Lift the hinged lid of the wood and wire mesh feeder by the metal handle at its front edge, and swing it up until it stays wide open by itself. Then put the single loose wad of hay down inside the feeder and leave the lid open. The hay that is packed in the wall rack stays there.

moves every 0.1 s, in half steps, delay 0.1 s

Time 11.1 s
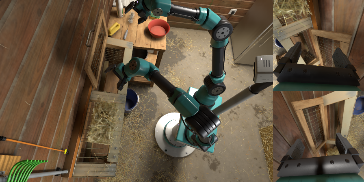C566 R502687456435575507575566492094 L474716367429570508439434543094

L528512423464536504500
L524516421466534502500
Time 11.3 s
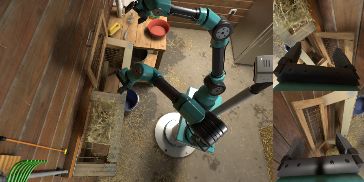C566 R502687456435575507575566492094 L480716358429570508449442563094

L520516423466534504500
L518518419464536504500
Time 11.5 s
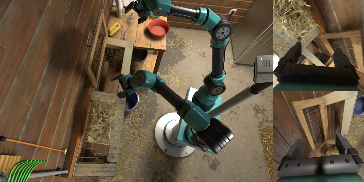C566 R502687456435575507575566492094 L482718351429570508457448574094

L514518419464536502500
L508516418466534504500
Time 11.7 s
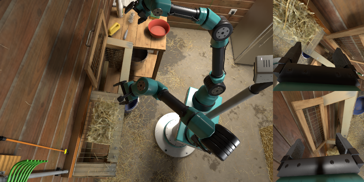C566 R502687456435575507575566492094 L484720340429570508471461588094

L502516420466534504500
L496518420466536504500
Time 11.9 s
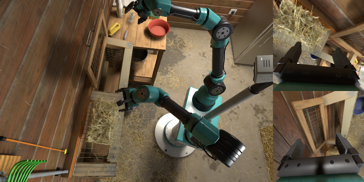C566 R502687456435575507575566492094 L486722331429570508484473595094

L490516421466534504500
L486514431474524503500
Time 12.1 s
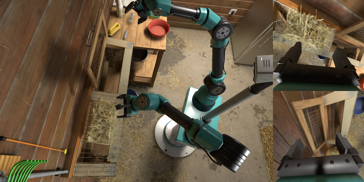C566 R502687456435575507575566492094 L485724323429570509498486599094

L487512447484516501500
L492506470492508502500
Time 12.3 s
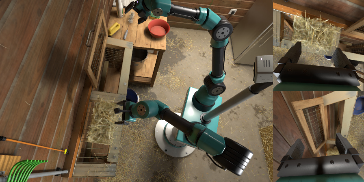C566 R502687456435575507575566492094 L484725315429570508508496600094

hold
hold
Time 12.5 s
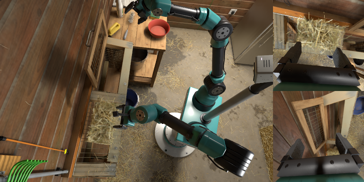C566 R502687456435575507575566492094 L483726311429570509512500599094

hold
L484516501
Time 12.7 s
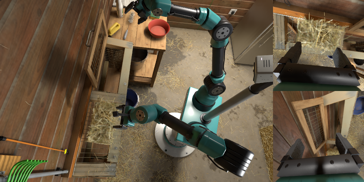C566 R502687456435575507575566492094 L483726311429570508512500599094

L466534502
L456548504500498502500
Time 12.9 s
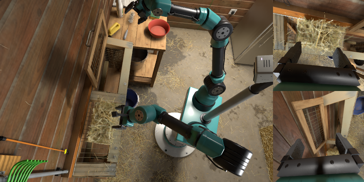C566 R502687456435575507575566492094 L480729311429570508512500599094

L454548504
L454548506
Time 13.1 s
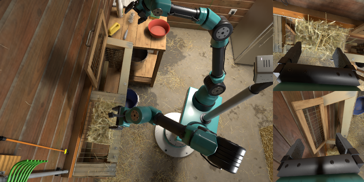C566 R502687456435575507575566492094 L476734311429570508511500599094

L458542504
L466534504
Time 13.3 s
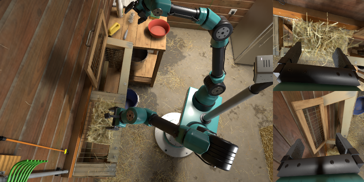C566 R502687456435575507575566492094 L471739312429570508511500599094

L474528503
L478522503
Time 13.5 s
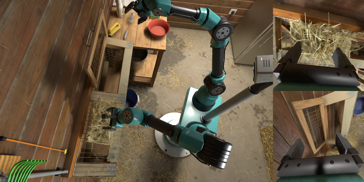C566 R502687456435575507575566492094 L467742312429570508511500599094

L480520503
L488512501
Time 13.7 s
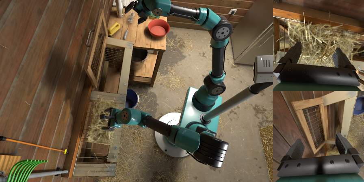C566 R502687456435575507575566492094 L465745313429570508511500599094

hold
L500498500
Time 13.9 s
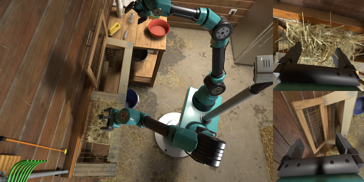C566 R502687456435575507575566492094 L464746313429570508511500599094

L500498500500500500460
L500500500500500500460
L500500500500500500460
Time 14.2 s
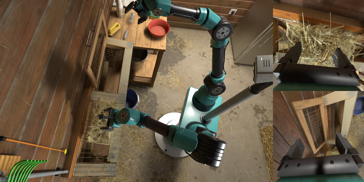C566 R502687456435575507575566492094 L464746313429570508511500599093

L500500500500500500460
L500500500500500500460
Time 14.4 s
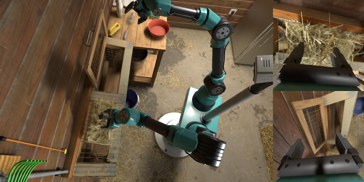C566 R502687456435575507575566492094 L464746313429570508511500599075

L500500500500500500460
L500500500500500500460
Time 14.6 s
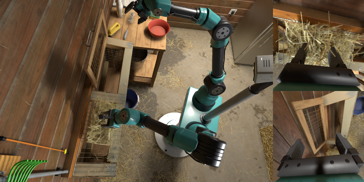C566 R502687456435575507575566492094 L464746313429570508511500599057

L500500500500500500490
L500500500500500500490
